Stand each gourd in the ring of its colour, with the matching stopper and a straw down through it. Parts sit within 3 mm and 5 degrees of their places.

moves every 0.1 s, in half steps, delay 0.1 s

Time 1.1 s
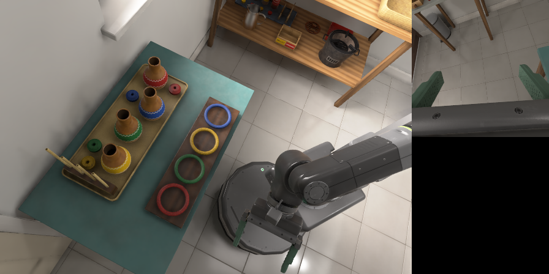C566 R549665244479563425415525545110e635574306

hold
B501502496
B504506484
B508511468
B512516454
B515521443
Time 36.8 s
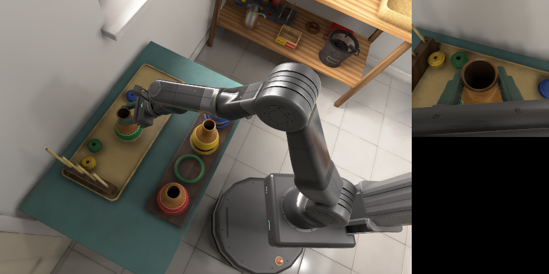C566 R450704351421561502503500600046e551598314

R577468457
R588466451500502500500
R590468447500502500500
R590476447500502500500
R589484446
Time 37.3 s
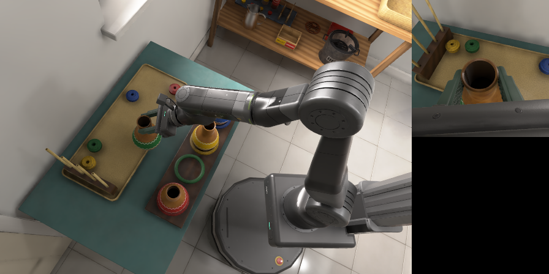C566 R471696339421561504505500600046e569584305

R591496445
R594506445500498500500
R593510448500496500500
R587512450
R573512458498496501500
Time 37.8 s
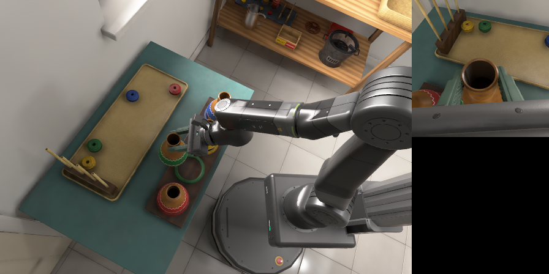C566 R496696325421561504504499600046e584578299

R557512466
R539512479
R523512488
R510508493
hold
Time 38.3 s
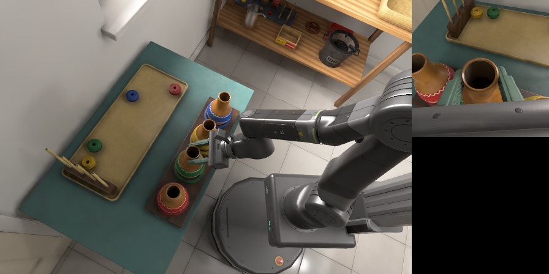C566 R508700318420561502503500600046e587577299

hold
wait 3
R500500500
R500502500
hold
hold
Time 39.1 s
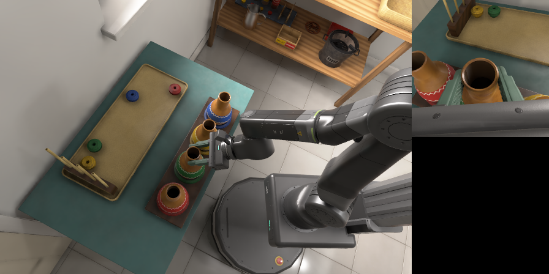C566 R507700318420561502503500600046e586577300

hold
R502508499
R502516499
R500520500
R500518500
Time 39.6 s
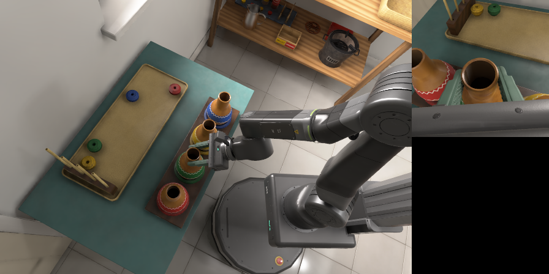C566 R507704318420561502503500600046e583579302

R502512499
R503508498
hold
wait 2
R500500500500500500524
hold
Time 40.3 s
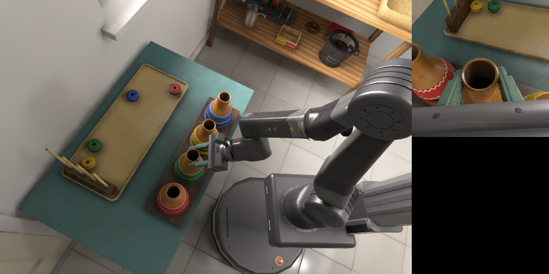C566 R507705318420561502503500600046e581580305

hold
hold
hold
hold
hold
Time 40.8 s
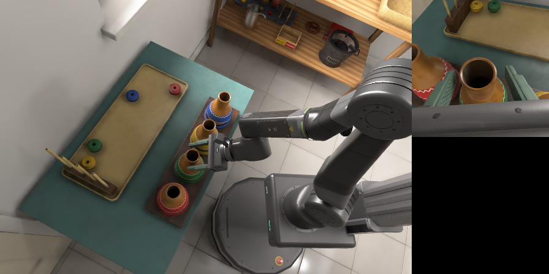C566 R507705318420561502503500600070e581580305

hold
R493494497
R480484497
R461476504
R444470518500502500500
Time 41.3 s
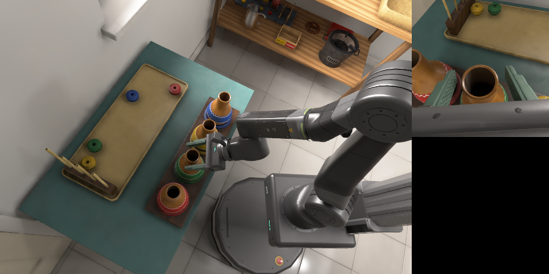C566 R503702318420561502503500600070e581579302

R435476539500504500500
R433486561500506500500
R436496578500508500500
R443500585502510499500
R449504591502512499500
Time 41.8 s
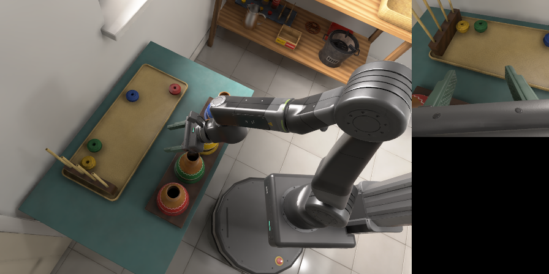C566 R485700336421561507509500600070e573583306

R452508591500512500500
R454514590500510500500
R454518590501510502500
R455526589501510502500
R456532586502510499500
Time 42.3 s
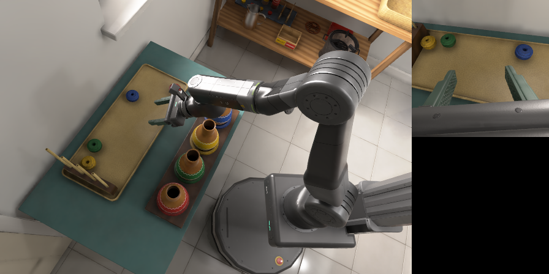C566 R471705363422561514519501598070e561592318

R456538583502510499500
R458544579501510502500
R460550575501508502500
R461556570501508502500
R464556560
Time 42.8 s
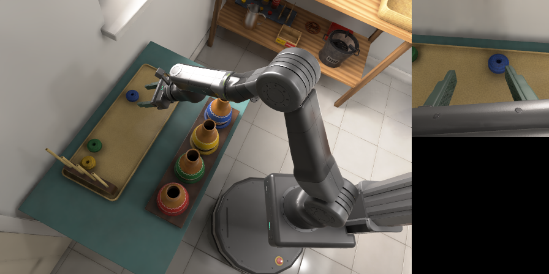C566 R460718383423561520526500597070e549608331

R471552548500504500500
R479540532500504500500
R486530518
R491516509
R497504502
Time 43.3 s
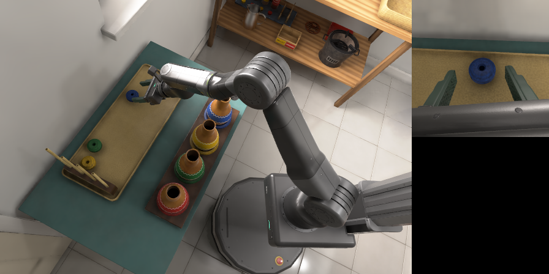C566 R454728392424561522528500596070e542619337

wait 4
R503498498
hold
hold
hold
R491514501
R478532504
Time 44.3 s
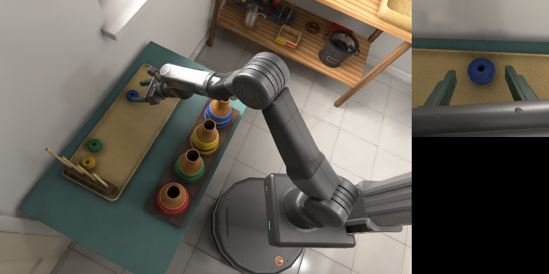C566 R454728392424561522528500596070e541621337

R469546508
R469548508
R475538506
R485524503
R494510502
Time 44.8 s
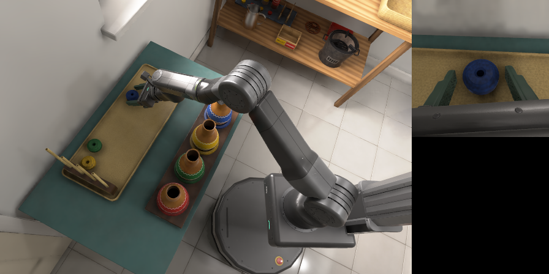C566 R446740394424561522528500596070e535632340

hold
hold
hold
R503496498501500502460
R503496498501500502460
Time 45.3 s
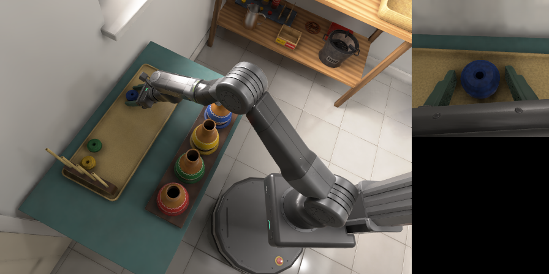C566 R446741394424561522528500596070e535633340

R502498499500500500460
hold
R500498497
hold
hold
hold
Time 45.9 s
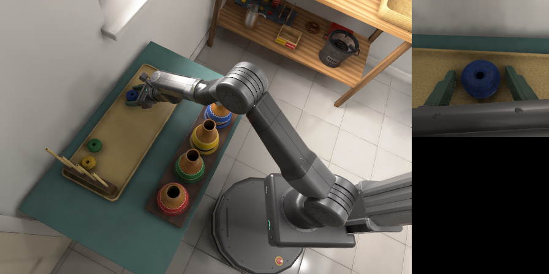C566 R445741394424561522528500596070e535633340

R502498499500500500460
R502498499500500500490
R502490499500500500490
R503480498500500500490
R509472496
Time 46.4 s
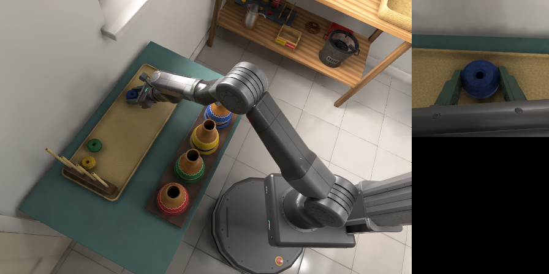C566 R445740394424561522528500596051e535631340

R523474494
R546472492501502502500
R569466487
R584458484500502500500
R590454482499504498500
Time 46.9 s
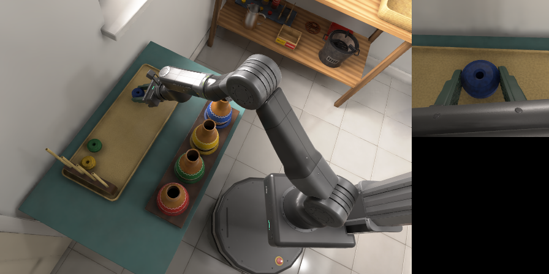C566 R457732392424560523529500596051e545619339

R592452481499506498500
R590450482500506500500
R590446485500506500500
R587442484500506500500
R584438484500508500500
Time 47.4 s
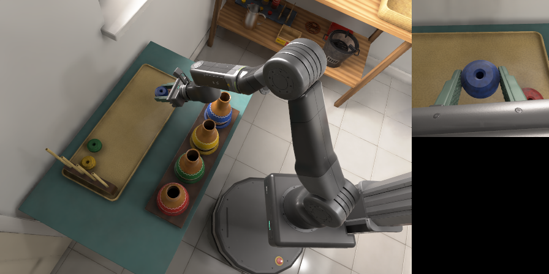C566 R481719388426561528535500594051e562601334

R581434486500510500500
R579434487499510498500
R581436486499512498500
R586444485500512500500
R592454484500510500500
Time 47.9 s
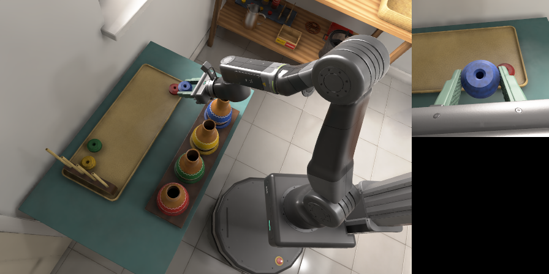C566 R503701384429561535544500590051e580586321

R595464481500508500500
R596474480500506500500
R590484482502504499500
R577492484502504499500
R557500486
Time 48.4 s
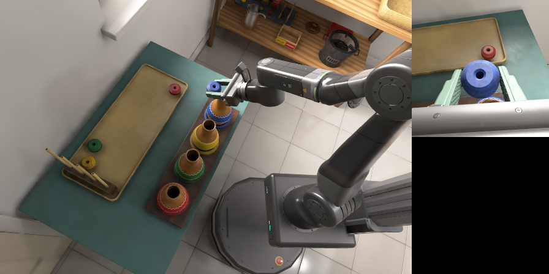C566 R529694379431561539549499587051e595578311

R537506490
R520506493
hold
hold
hold
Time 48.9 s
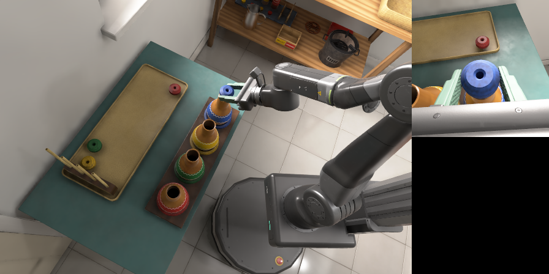C566 R536695378431561540550500587051e597578311

R500500500
hold
R499508498
R499516498
R502520499
R502522499
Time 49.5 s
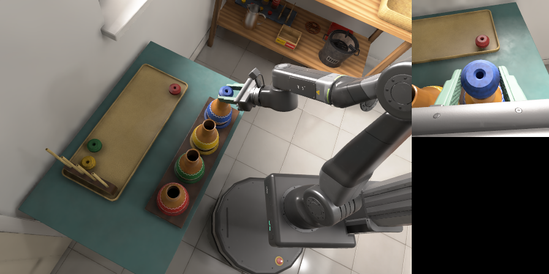C566 R536697378431561540550499587051e596579314

R500522497
R500520497
R500516497
R500514497
hold
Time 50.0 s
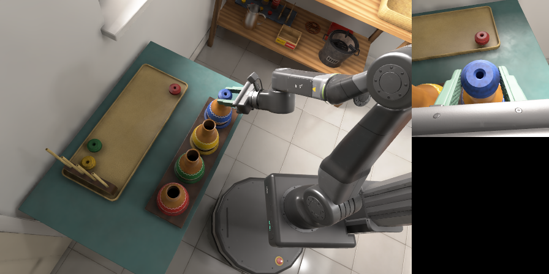C566 R536701378431560540550500587051e595581319

hold
R500508497
R500504497
R500502497
hold
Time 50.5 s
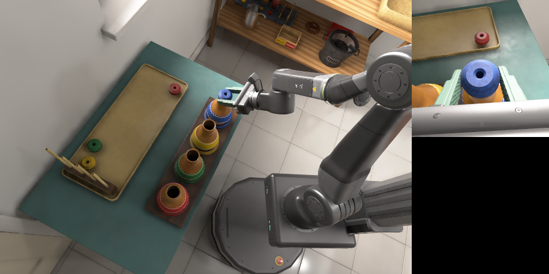C566 R536702378431560540550500587051e595581319

hold
R500498497500500500500
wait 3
R499500498500500500519
hold
hold
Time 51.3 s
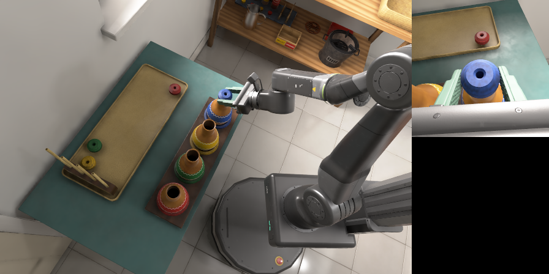C566 R536702378431560540550500587063e595581319

hold
hold
R491494504
R478490511499500498500
R461482521499496498500
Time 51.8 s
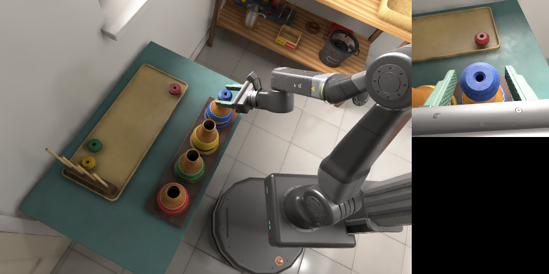C566 R532700380431561539550500587070e594581318

R450472533500492500500
R440470550500486500500
R431472562500480500500
R427490570502476499500
R429512569500472497500
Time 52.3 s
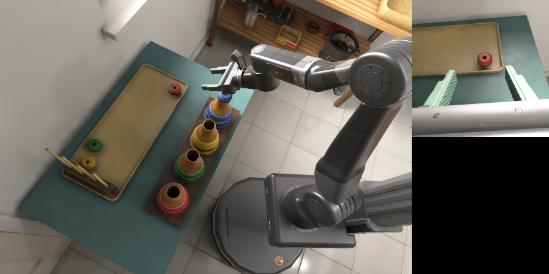C566 R514696396426562526533500594070e586585325

R434540559499470498500
R443564548499470498500
R455582530500474497500
R466592514502478499500
R474588501502484499500
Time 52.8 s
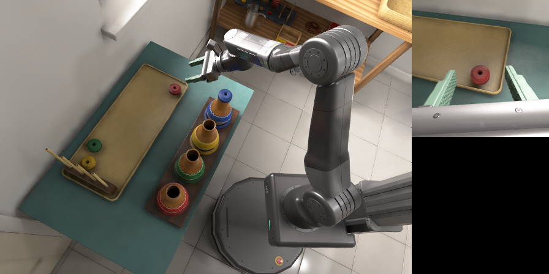C566 R502714406423564508510500599070e572603346

R481578494502490499500
R484556492500494500500
R489536495
R493516497
R498504497
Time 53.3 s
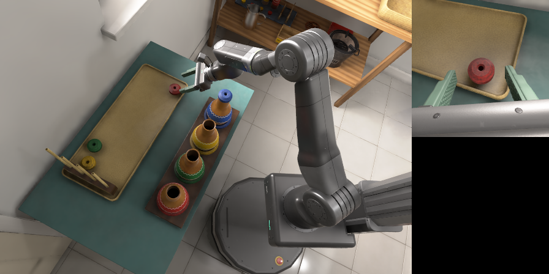C566 R497728405423564504505500600070e567613353

hold
hold
R490516500
R478534501
R470548499
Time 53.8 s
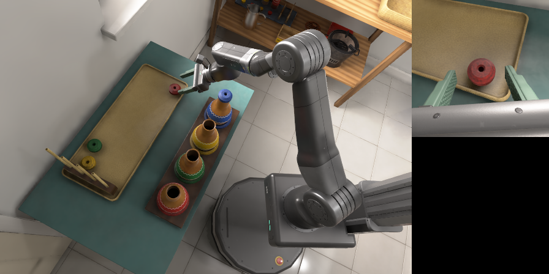C566 R495732405423564504505500600070e565617354

R468550501
R474540499
R484526499
R494512499
hold
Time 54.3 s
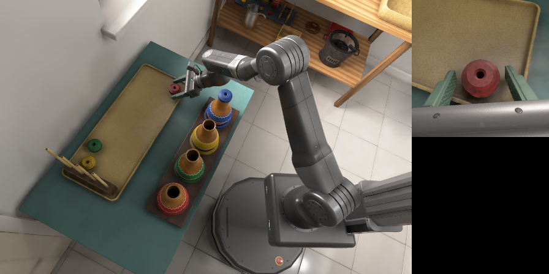C566 R489741406423564504505500600070e559625358

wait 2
R500498497500500500460
R500498497500498500460
R502498499500498500460
hold
R502498499500502500460
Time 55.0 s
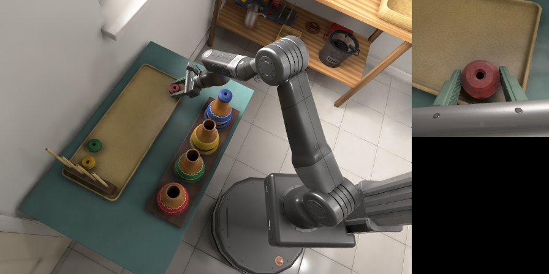C566 R489741406423564503504500600050e559625358

R502498499500502500490
R502486496500500500490
R501464494500498500490
R496442481
R491426457500496500500
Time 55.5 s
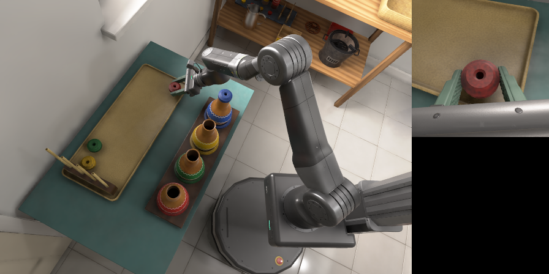C566 R488735404423564503504500600050e560620354

R488422432500492500500
R489428417500490500500
R492436407500490500500
R495442400500490500500
R497448396500490500500
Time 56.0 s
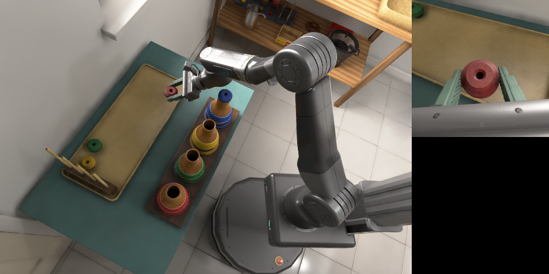C566 R485715379424564497496500600050e563602337

R501452396500490500500
R505456393500490500500
R506460392500492500500
R508464391498492501500
R511468391498492501500
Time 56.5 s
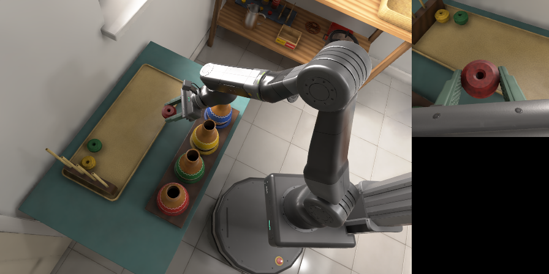C566 R486705353424564491489500599050e568589319

R512470390500492500500
R512472390500490500500
R514474389500492500500
R516478388500492500500
R516480388500492500500
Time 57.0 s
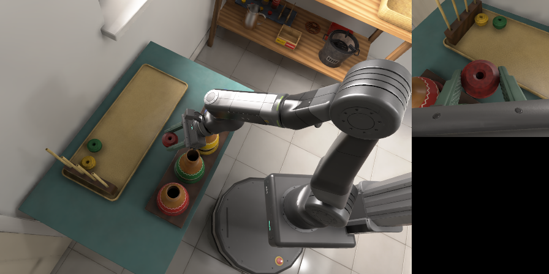C566 R489698323425564486481499598050e576581302

R517482390498492501500
R516488392498494501500
R515494398500494500500
R512498410500494500500
R510504431
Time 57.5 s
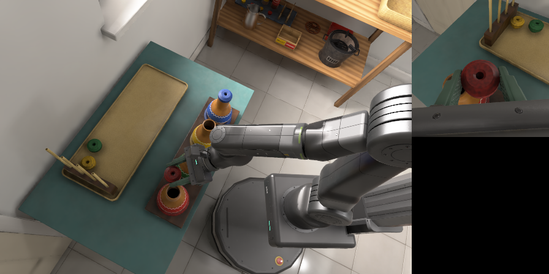C566 R493696295425564482476499597050e583577290

R509508454
R504510475500498500500
R503510490
hold
hold
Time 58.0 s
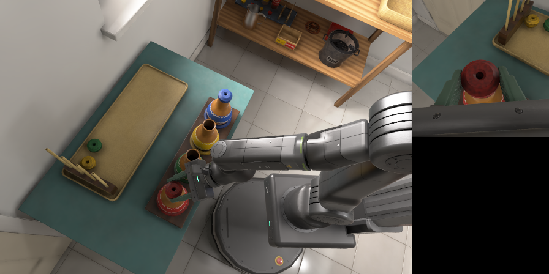C566 R494698288426564481475499597050e582577289

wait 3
R500500500
hold
R500500500
hold
hold
R500506500
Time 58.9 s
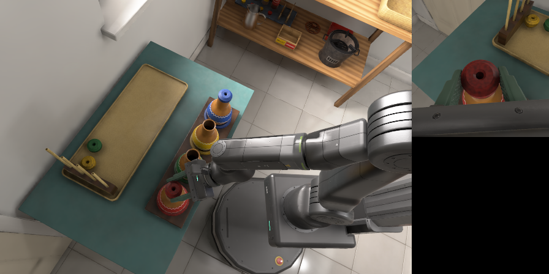C566 R493698288426564481475499597050e581577289

R500516500
R500522500
R502524499
R502522499
R503520500
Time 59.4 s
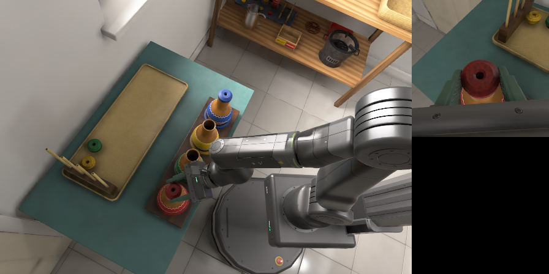C566 R493703288425564481475499597050e575580292

R502522499
R502524499
hold
hold
R500506500
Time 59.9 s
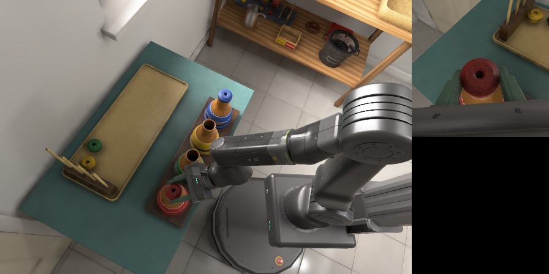C566 R493705288425563481475499597050e573581293

R500500500
hold
hold
hold
R502500499500500500510
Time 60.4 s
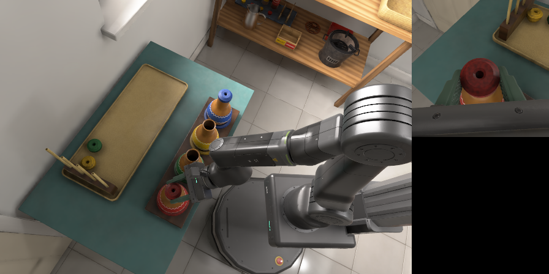C566 R493705288425564481475500597049e573581293

hold
hold
hold
R502496499
R503478500
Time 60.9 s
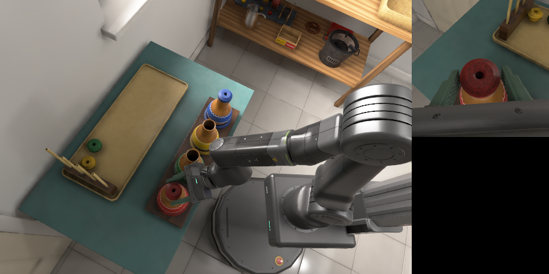C566 R493705288425564481475500597059e573580293

R506460501
R507452500
R506456501
R503472500
hold
